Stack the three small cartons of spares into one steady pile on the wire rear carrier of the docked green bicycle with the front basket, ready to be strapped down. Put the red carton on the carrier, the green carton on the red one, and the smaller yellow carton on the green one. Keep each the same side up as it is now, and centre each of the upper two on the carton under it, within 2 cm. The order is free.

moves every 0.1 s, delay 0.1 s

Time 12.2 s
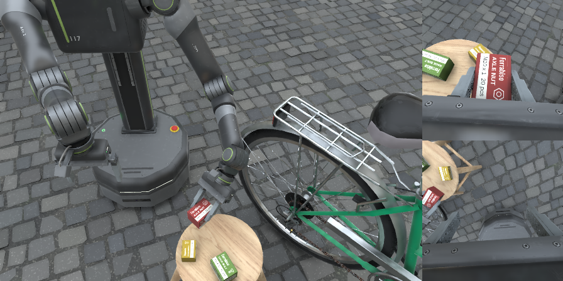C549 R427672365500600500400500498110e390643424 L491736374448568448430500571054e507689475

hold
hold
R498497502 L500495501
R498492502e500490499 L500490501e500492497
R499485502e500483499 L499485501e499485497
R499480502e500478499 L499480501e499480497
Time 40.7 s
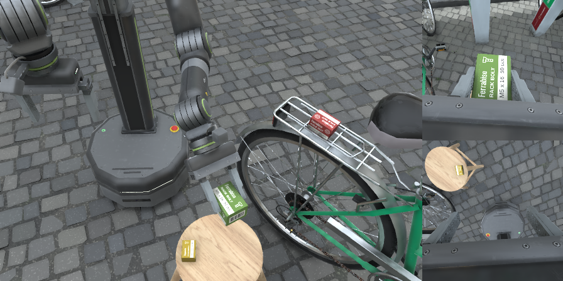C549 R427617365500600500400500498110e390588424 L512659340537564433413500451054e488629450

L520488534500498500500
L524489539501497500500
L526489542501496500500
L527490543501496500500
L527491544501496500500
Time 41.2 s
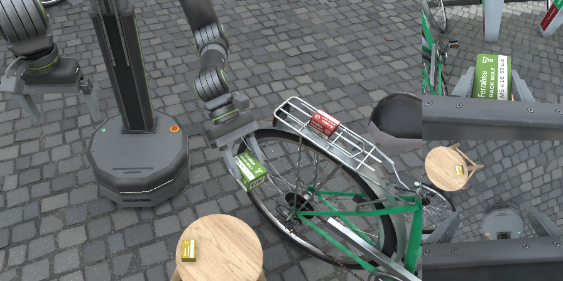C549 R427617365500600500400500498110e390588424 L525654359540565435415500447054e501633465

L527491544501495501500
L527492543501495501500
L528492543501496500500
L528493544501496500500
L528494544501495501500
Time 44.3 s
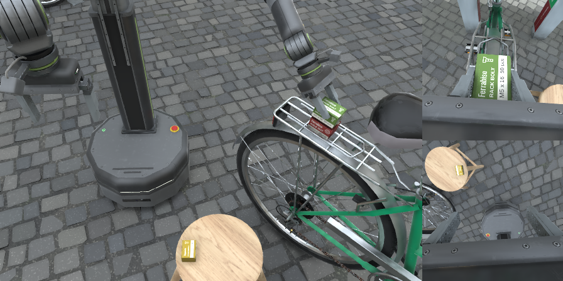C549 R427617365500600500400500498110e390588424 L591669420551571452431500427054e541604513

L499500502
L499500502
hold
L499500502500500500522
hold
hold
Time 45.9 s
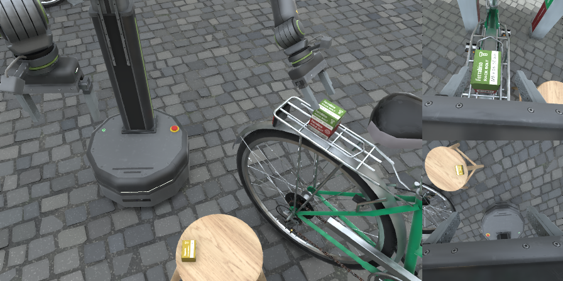C549 R427617365500600500400500498110e390588424 L581658424551571451431500428076e545595519

L452491484500505500500
L451498478500509499500
L452504475499511499500
L453508474499512500500
L454510473499513500500
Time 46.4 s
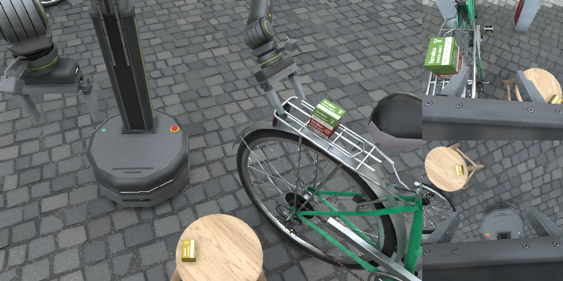C549 R427617365500600500400500498110e390588424 L555657413544570444421501438076e539606517

L455512473498513499500
L456514472498512499500
L456515472499512500500
L457515472499512500500
L457516472499512500500
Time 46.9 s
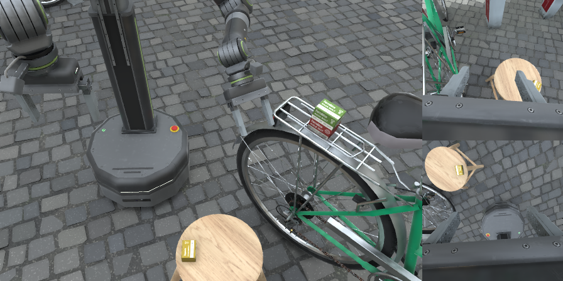C549 R427617365500600500400500498110e390588424 L531665397530568434409500458076e521629508

L458517472499512500500
L459518472499513500500
L459518472499513500500
L458518472499512500500
L458518473499512500500
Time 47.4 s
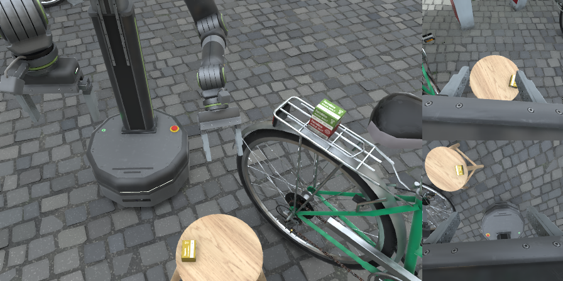C549 R427617365500600500400500498110e390588424 L508675381514567427402500481076e501641496

L460518473499512500500
L464517476499510500500
L468516479499507500500
L473514483499505500500
L479511486
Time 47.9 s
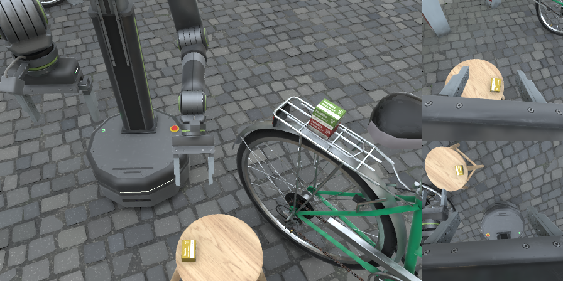C549 R427617365500600500400500498110e390588424 L488685367501566425400500499076e486645483

L485508491500501500500
L490506494
L495503498
hold
hold
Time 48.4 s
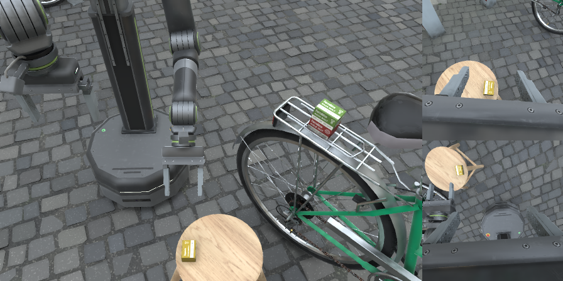C549 R427617365500600500400500498110e390588424 L482689363499566425400500501076e480645478

L499499501
R498502502 L499501501
R498506502e499504498 L499505501e501506497
R499511501e499509498 L499510501e501512497
R499515501e499513498 L499515501e501517497
R498519501e499516498 L500519500e501519497
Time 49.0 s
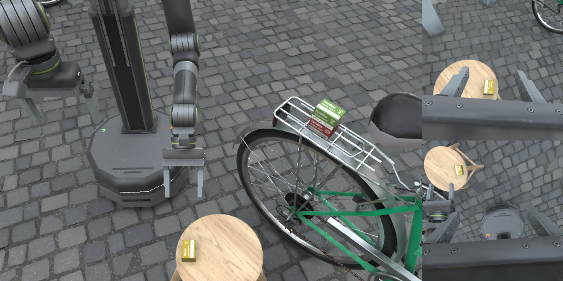C549 R427621365500600500400500498110e390591424 L482692364499566425400500501076e480648478

R498523502e499520499 L499523500e500520497
R498525502e499520500 L499524501e500520497
R499523502e500519499 L499523501e500519497
R499520502e500517499 L499520501e501519497
R499518502e500516498 L499517501e501519497
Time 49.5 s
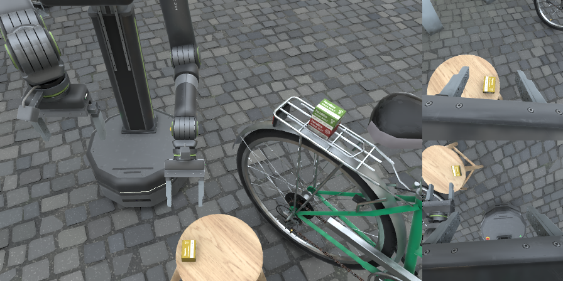C549 R427633365500600500400500498110e390603424 L482705363499566425400500501076e480659478

R499518502e499516498 L499517501e501519497
R499519502e499517498 L499519501e501519497
R498519501e499517498 L500519501e501519497
R498520501e499517498 L499519501e501519497
R499519502e499517498 L499518501e501519497
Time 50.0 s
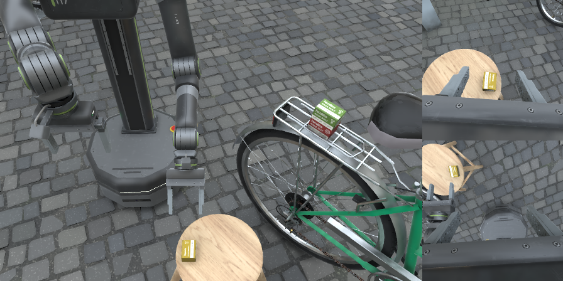C549 R427644365500600500400500498110e390614424 L482716363499566425400500501076e480670478

R499518502e500517498 L499517501e501519497
R499518502e499517498 L500518500e501519497
R498519501e499517498 L500520500e501519497
R499519501e499517498 L499518501e501519498
R499518501e500517498 L499517501e501519498
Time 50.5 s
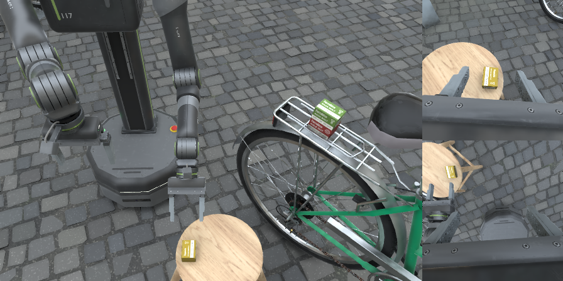C549 R427655365500600500400500498110e390625424 L482728363499566425400500501076e480681478

R499519502e500518499 L499519501e500519498
R499519502e499517499 L499519501e501519497
R499519501e499517498 L499518500e501519497
R498519501e499518498 L499519500e501520498
R498520501e499518498 L500520501e501520498
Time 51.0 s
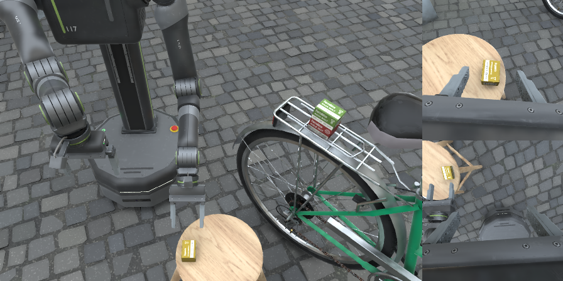C549 R427667365500600500400500498110e390636424 L482738363499566425400500501076e480692478

R499519502e500517499 L500519501e501519498
R499516502e500516498 L500516501e501519498
R499512502e500513497 L499511501e501519499
R499507501e499507497 L499506501e501512499
hold
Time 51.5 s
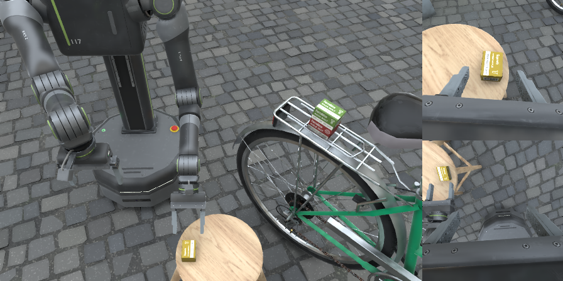C549 R427677366500600500400500498110e390647424 L482748363499566425400500501076e480703478

hold
hold
hold
L499500500
L499501499
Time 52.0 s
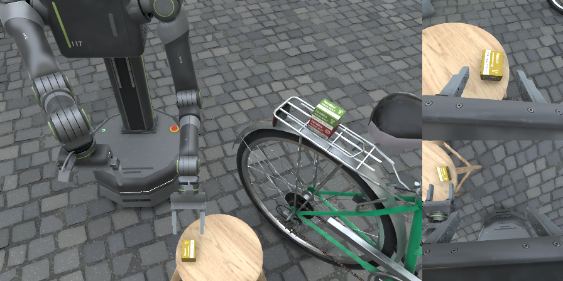C549 R427677365500600500400500498110e390648424 L482749363499566425400500501076e480704478

L500504493
L500509485
L500514481
L499516482
L499515486500501500500
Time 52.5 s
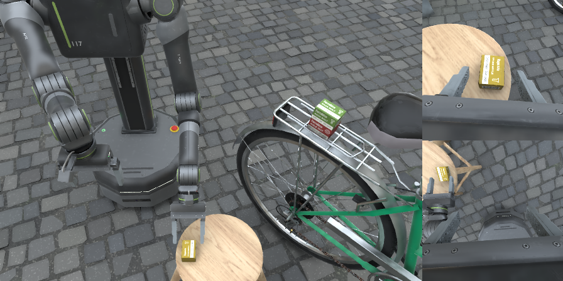C549 R427677365500600500400500498110e390648424 L482754356499566425400500501076e480702471

L499514490
L500511494
L500507496
L500503498
hold
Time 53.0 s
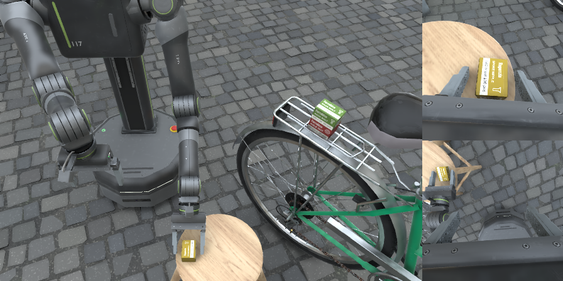C549 R427677365500600500400500498110e390648424 L482761352499566425400500502076e479699462

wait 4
L499499501
L498500501
hold
hold
hold
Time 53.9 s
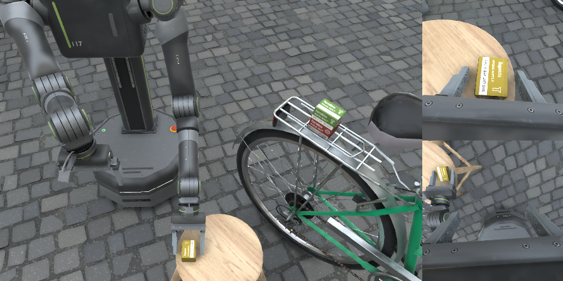C549 R427677365500600500400500498110e390648424 L481761352499566425400500502076e478698462

L500498500499500500466
hold
hold
L499499501
hold
hold
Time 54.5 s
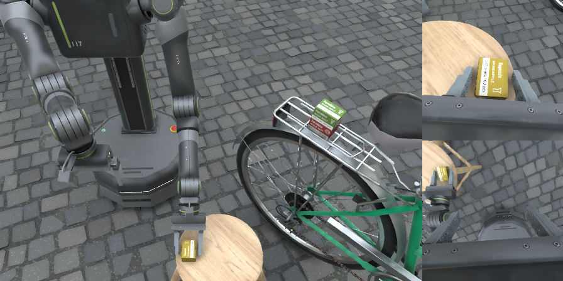C549 R427677365500600500400500498110e390648424 L482761351499565424400500502056e478698461

hold
hold
L499492501
L499482501
L500472501
L500467502
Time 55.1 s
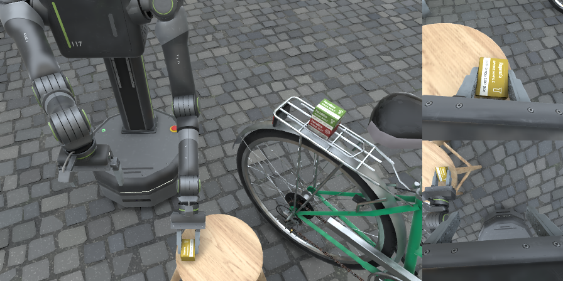C549 R427677365500600500400500498110e390648424 L481758351498565424400500502044e479699463

L500466501
L500469500
L499475500
L499480500
L499486501
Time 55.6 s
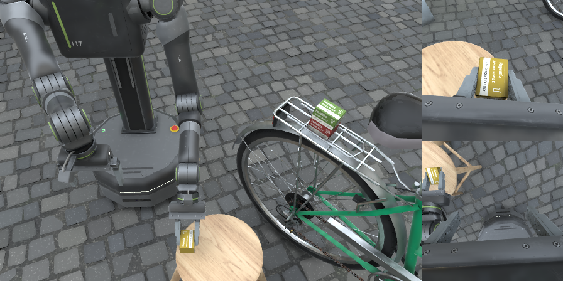C549 R427677365500600500400500498110e390648424 L481742352499565424400500502044e481700467

hold
hold
hold
hold
L499497500
R498495501e499494498 L499494500e500495497
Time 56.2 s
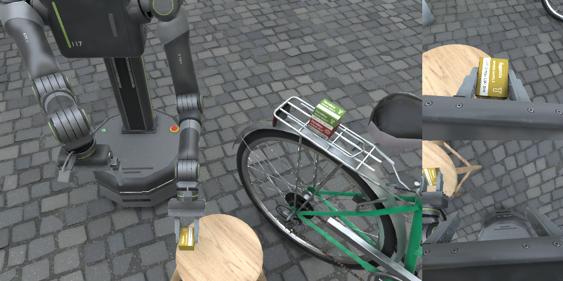C549 R427677365500600500400500498110e390648424 L481739352499565424400500502044e481700467

R498490501e499489498 L500490500e500490497
R499486502e500484499 L500486501e500486497
R499483502e500481499 L499482501e500482497
R499480502e500478499 L499479501e500479497
R499476501e499475498 L499475501e500478497
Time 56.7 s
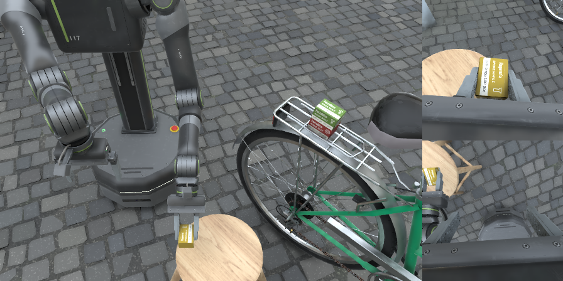C549 R427670365500600500400500498110e390642424 L481732352499565424400500502044e482695467

R499474501e500474497 L499473501e500478497
R499475501e499475498 L500475501e500478497
R499477502e499476498 L500476501e500478497
R498478502e499477498 L499478501e500478497
R498478502e499476498 L499478501e500478497
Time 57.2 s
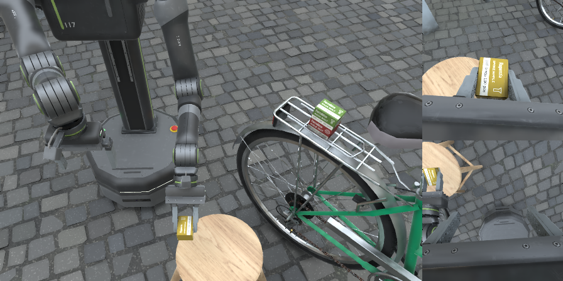C549 R427657365500600500400500498110e390630423 L481719352499565424400500502044e482683467

R499479501e499476498 L499478501e500478497
R499480501e500477499 L499479501e500479497
R499481502e499478499 L500480501e500479497
R499479502e499477499 L499479501e500479497
R499479502e499477498 L499478501e500479497
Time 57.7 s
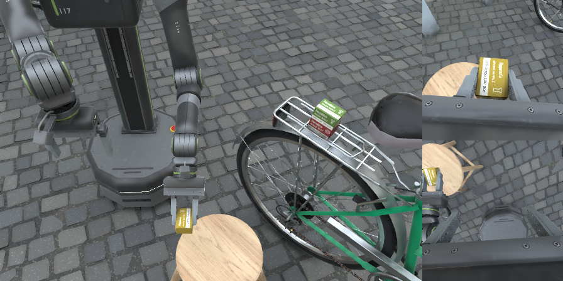C549 R427646365500600500400500498110e390619424 L482708352499565424400500502044e482672467

R498480502e499477498 L499479501e500479497
R498479502e499477498 L499479501e500478497
R499478501e499475498 L499477501e500478497
R499479501e499476498 L499478501e500478497
R498479502e499477498 L500479501e500478497
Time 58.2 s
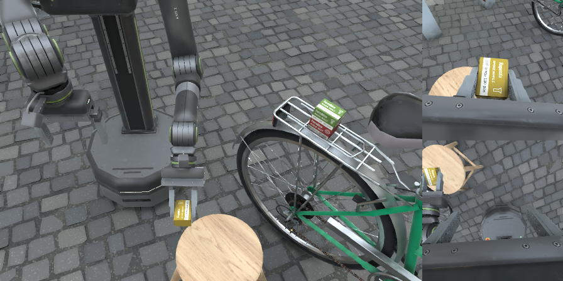C549 R427635365500600500400500498110e390607424 L481696352498565424400500502044e482661467

R498479502e499477498 L499478501e500478497
R499479502e500476498 L499478501e500478497
R499479502e500476498 L499479501e500478497
R499478502e499476498 L499478501e500478497
R498479502e499476498 L499477501e500478497
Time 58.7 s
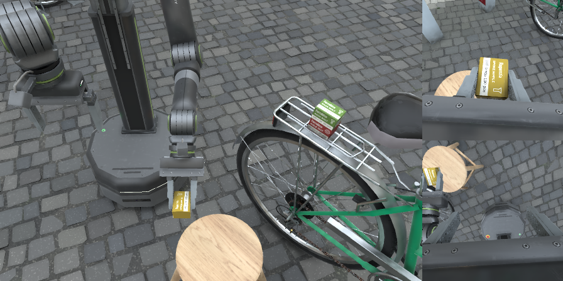C549 R427623365500600500400500498110e390596424 L481685352499565424400500502044e482649467

R498478502e499476498 L499477501e500478497
R499479502e499476498 L499479501e500478497
R499479501e500475498 L499478501e500478497
R499480501e499476498 L499479501e500478496
R498483502e499479499 L499483501e499479496
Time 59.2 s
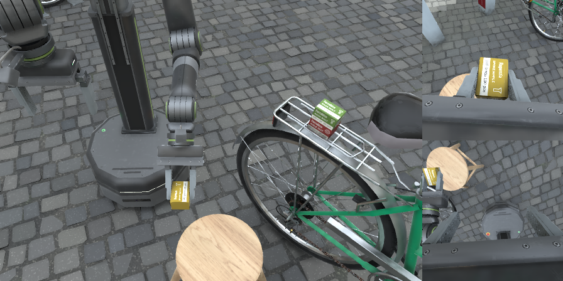C549 R427612365500600500400500498110e390585424 L481673351498565424400500502044e482638467

R498488502e499483499 L499487501e499482496
R499492502e499488499 L499491501e500489496
hold
hold
hold
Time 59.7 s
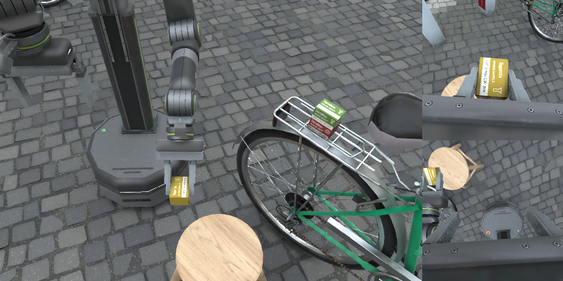C549 R427608365500600500400500498110e390579424 L481669352498565424400500502044e481631467

hold
R498498502
L500496503
L506491508500499500500
L514485514
L523483522501497500500
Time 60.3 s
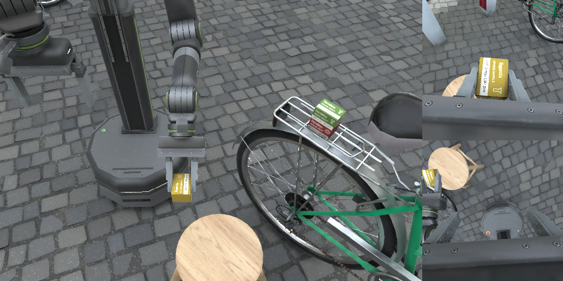C549 R427608365500600500400500498110e390579424 L484667353499565424400500501044e482631468

L529482529501495500500
L535482533501492500500
L538483535501490500500
L539484536501489500500
L539484537501488500500
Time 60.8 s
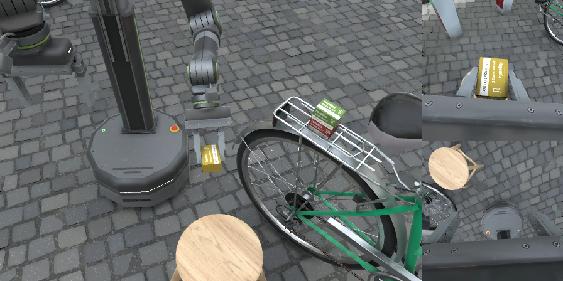C549 R427607365500600500400500498110e390579424 L502658370509567426401499487044e496631482

L539484537501488500500
L539485536501489500500
L540486536501489500500
L540487537501488500500
L540487537501488501500
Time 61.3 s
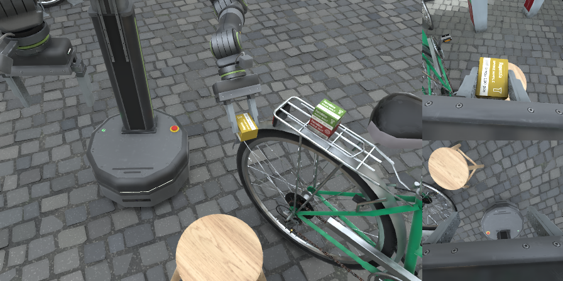C549 R427607365500600500400500498110e390579424 L525651390525569432406500466044e516623498

L540488536501489501500
L541489536501489500500
L541490536501488500500
L542491536501488500500
L543492535501488501500
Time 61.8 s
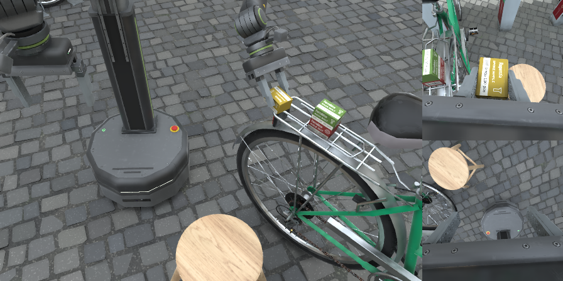C549 R427607365500600500400500498110e390579424 L549645409538570440416499446044e536603513

L544495534501488501500
L544497532501489501500
L542501528501491500500
L539505523501492500500
L532510515500495500500
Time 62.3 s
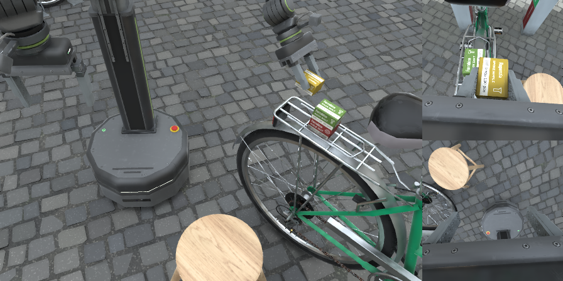C549 R427607365500600500400500498110e390579424 L573645425548572450428499430044e547578521

L524512508500497500500
L515511502
L508509499
L503505499
hold
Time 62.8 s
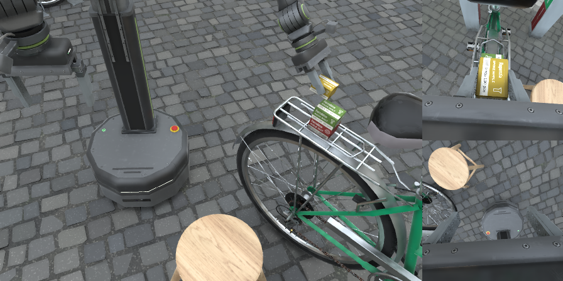C549 R427607365500600500400500498110e390579424 L584652427549573452431499427044e545582520

hold
hold
L499498502
L504501497
L512506489499500499500
L515512486
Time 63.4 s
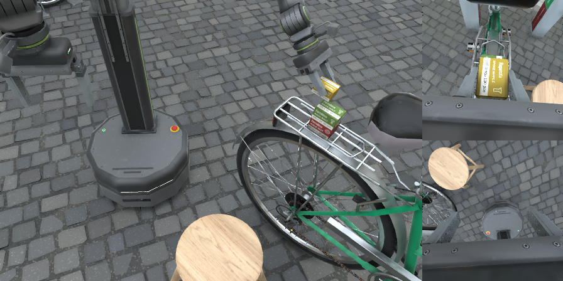C549 R427607365500600500400500498110e390579424 L586652426550572452431499427044e545584520

L513517489
L507517493
L502514497
L500509500
hold
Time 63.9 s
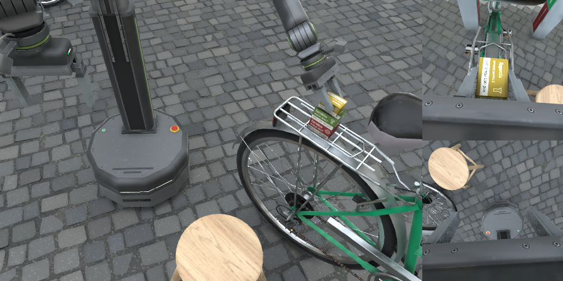C549 R427607365500600500400500498110e390579424 L591662420550572452431499427044e540596512

hold
hold
hold
L499500501500500500525
hold
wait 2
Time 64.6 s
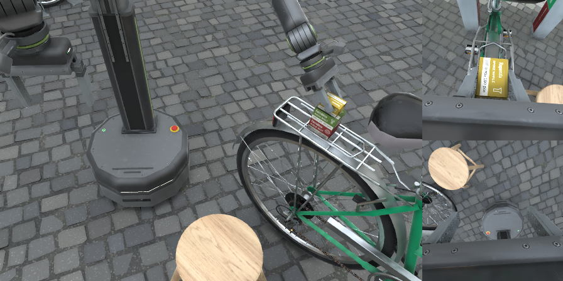C549 R427607365500600500400500498110e390578424 L591662420550572452431499428045e540597512

L499499501
hold
L496494504
L492487508
L490479510
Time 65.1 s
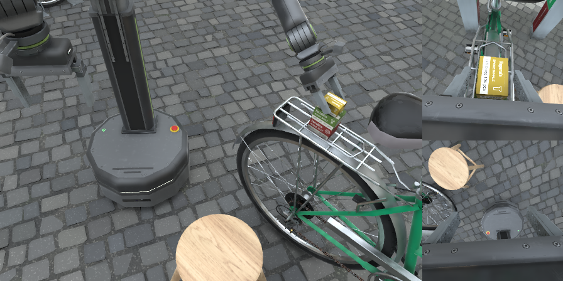C549 R427607365500600500400500498110e390579424 L590661421550572452431499427069e540596513

L489473511
L490469510
L491466508
L493467506
L496471504
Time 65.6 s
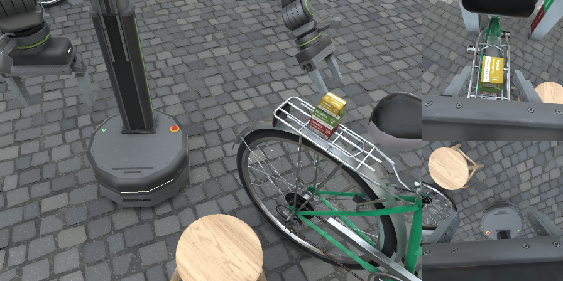C549 R427607365500600500400500498110e390579424 L586646426550572452431499427069e547579519

L497476503
L498481502
L498487501
hold
L499497502
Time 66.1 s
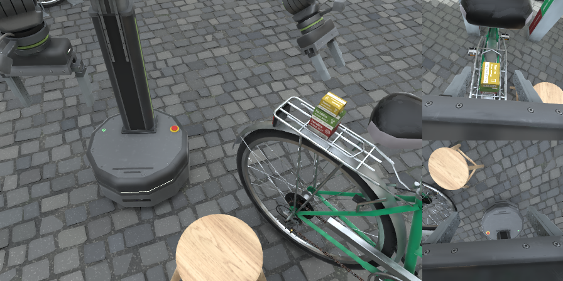C549 R427607365500600500400500498110e390578424 L585636426550572452431499427069e551562518

hold
hold
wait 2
L499498503
hold
hold
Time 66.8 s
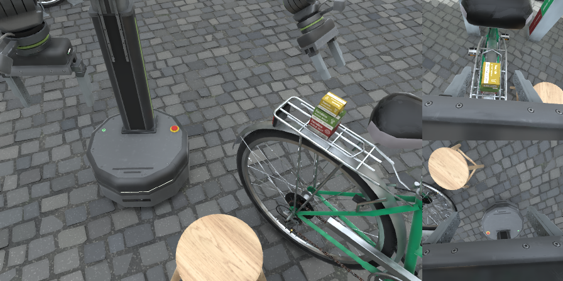C549 R427607365500600500400500498110e390579424 L585636427550572452431499427069e551561517

L498498502
hold
hold
hold
hold
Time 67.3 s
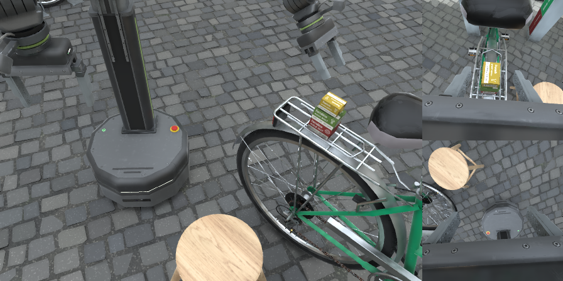C549 R427607365500600500400500498110e390579424 L585636427550572452431499427069e551560517

hold
hold
hold
hold
hold
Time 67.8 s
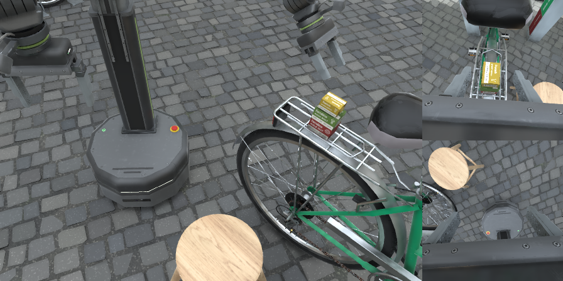C549 R427607365500600500400500498110e390579424 L585636427550572452431499427069e551560517

done
